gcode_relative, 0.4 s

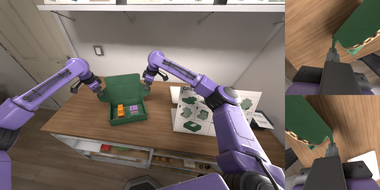R 612 -152 198, 16 15 -98, 86 -50 7, 2. L 610 150 198, 17 -14 -97, -85 -52 -7, 2. Base. Head -12 44. Camera 128 -18 606, 71 -15 -69, -21 -98 0

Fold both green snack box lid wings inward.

T1 G91 G1 X-14.2 Y8.1 Z-3.0 A2.0 B-2.5 C-15.8 S0.0
T2 G91 G1 X-13.9 Y-7.9 Z-2.1 A-1.6 B-2.3 C15.4 S0.1
